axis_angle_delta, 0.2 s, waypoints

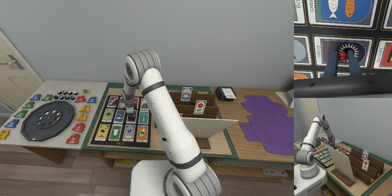R 519 265 42, -1 0 -100, 100 8 -1, 20. Base. Head 0 48. Camera 3 150 803, 67 0 -74, 0 -100 0

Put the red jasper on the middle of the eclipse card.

position: 0.0 -0.1 -0.7; rotation: 0.02 0.00 1.00 0.9; gripper: 1.0
base: 0.0 0.0 0.0
head: 0.1 -0.1
